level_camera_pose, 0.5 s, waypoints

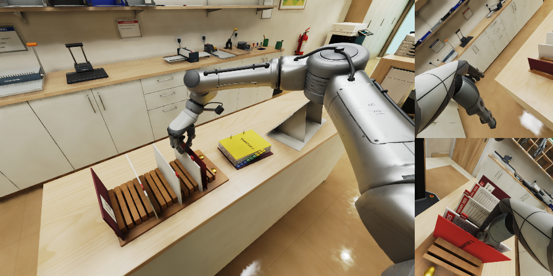R -85 426 476, 0 100 0, -81 0 -59, 0, tips 17 39 134, 17 62 136, 7 47 80, -11 43 71. L -573 210 157, 0 100 0, 25 0 -97, 104, tips 9 10 133, 25 -112 135, 6 -113 135, -11 -113 131. Base. Head -14 38. Camera 587, 0 62 79, 100 0 0
R479606369500600500419500441000t500500500i500500500m500500500r500500500 L357552289500600500525500403104t500500500i500500500m500500500r500500500 B500500500 E500500

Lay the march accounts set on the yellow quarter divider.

R480608369501600501419501441000m500500499 L357553289500600500524500403104
